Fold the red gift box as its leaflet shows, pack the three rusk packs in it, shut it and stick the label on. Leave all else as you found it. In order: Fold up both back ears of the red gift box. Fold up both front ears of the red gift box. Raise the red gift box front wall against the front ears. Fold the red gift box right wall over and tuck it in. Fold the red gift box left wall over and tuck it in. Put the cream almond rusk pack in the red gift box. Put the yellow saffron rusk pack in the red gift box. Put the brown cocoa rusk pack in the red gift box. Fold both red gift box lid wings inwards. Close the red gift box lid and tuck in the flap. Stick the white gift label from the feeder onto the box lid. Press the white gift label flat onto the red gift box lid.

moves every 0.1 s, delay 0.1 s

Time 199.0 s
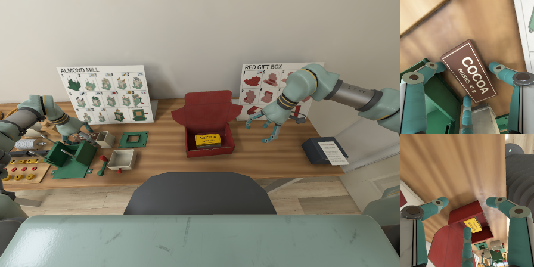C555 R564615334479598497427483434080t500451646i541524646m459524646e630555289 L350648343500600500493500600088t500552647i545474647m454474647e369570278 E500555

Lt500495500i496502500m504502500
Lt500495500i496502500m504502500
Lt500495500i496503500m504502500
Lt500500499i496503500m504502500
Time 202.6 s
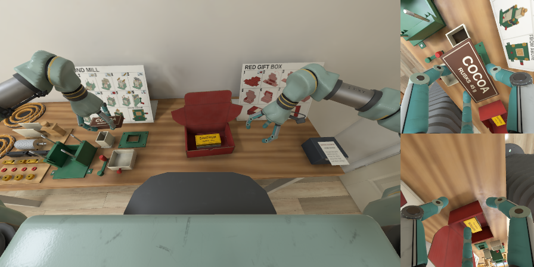C555 R564615334479598497427483434080t500451646i541524646m459524646e630555289 L407610336500600501490499600068t500547647i534479647m467480646e367557279 E500555

L572511477
L572510479500499500500
L573509482
L574508487
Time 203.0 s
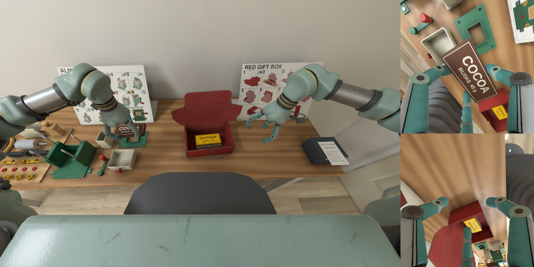C555 R564615334479598497427483434080t500451646i541524646m459524646e629555289 L429614329500600500489500599068t500547647i534479647m467480646e373561287 E500555

L575506495
L576504502
L576502508
L575502511
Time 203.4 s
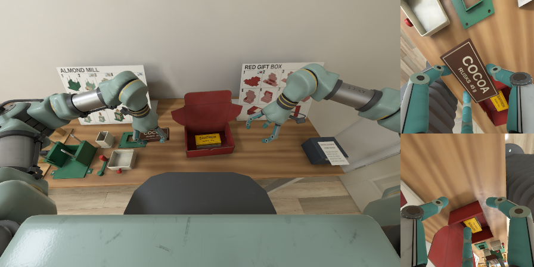C555 R564615334479598497427483434080t500451646i541524646m459524646e629555289 L459617327500600500488500599068t500547647i534479647m467480646e396568308 E500555

L574502513
L574501513
L574501513
L573502512
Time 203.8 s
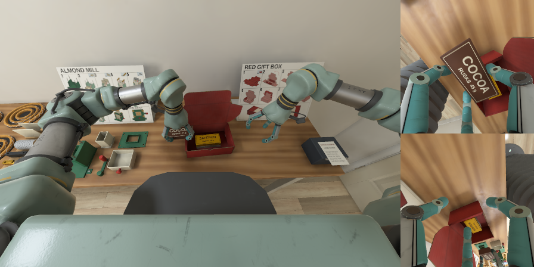C555 R564615334479598497427483434080t500451646i541524646m459524646e629555289 L485618332499600499488501599068t500547647i534479647m467480646e420569320 E500555

L567510511e565501513
L557519510e557505507
L536532506
L517541503
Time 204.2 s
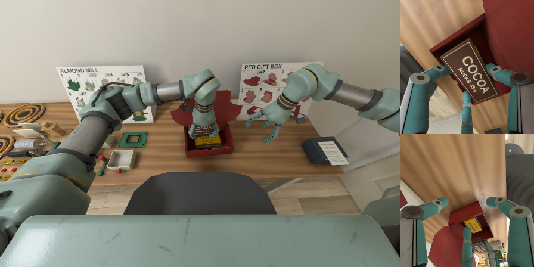C555 R564615334479598497427483434080t500451646i541524646m459524646e629555289 L506621336499600499489501599068t500547647i534479647m467480646e437569324 E500555

L503541500e504521494
L499532499e501514496
L498517499
hold
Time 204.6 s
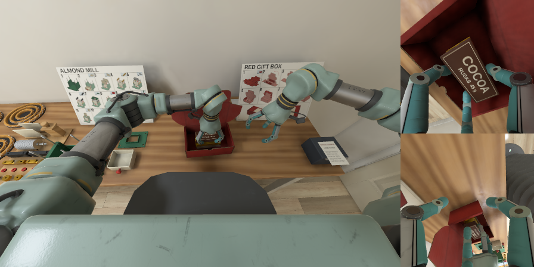C555 R564615334479598497427483434080t500451646i541524646m459524646e629555289 L511636337500600500488500599068t500547647i534479647m467480646e442576322 E500555

L499500499
hold
hold
hold
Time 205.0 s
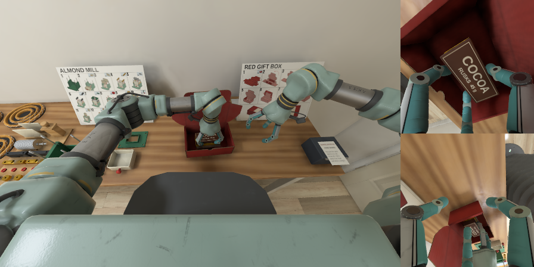C555 R564615334479598497427483434080t500451646i541524646m459524646e629555289 L510637337500600500488500599068t500547647i534479647m467480646e442576322 E500555

hold
L498499499
hold
hold
L498498498
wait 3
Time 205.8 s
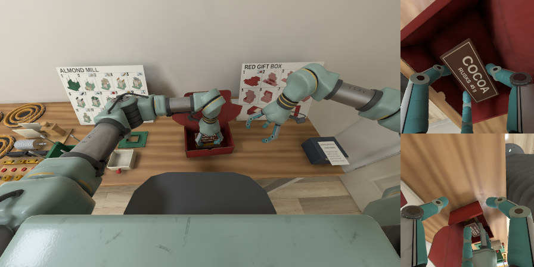C555 R564615334479598497427483434080t500451646i541524646m459524646e629555289 L510637337500600500489500599068t500547647i534479647m467480646e441576322 E500555

R483499496500502500500 Lt500495499i500503499m502503499
R467499494500503500500 Lt500499500i499500500m501500500
R453499493501504500500 L499499499t500501500i501499500m499499500
R454499493501504499500 L499496500t500502500i503499500m497499500
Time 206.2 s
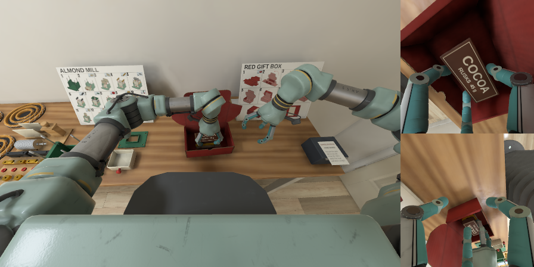C555 R555615333479598498425483436080t500451646i541524646m459524646e625557294 L510637337500600500489500599070t500548647i535479647m467479646e441576322 E500555

R467499495 L499482499t500504500i504498500m496499500
R484499496500502500500 L498465499m496499500
L489455497500496499500t500502500i503499500m497499500
L478457495500492498500t500498500i504498500m495497500
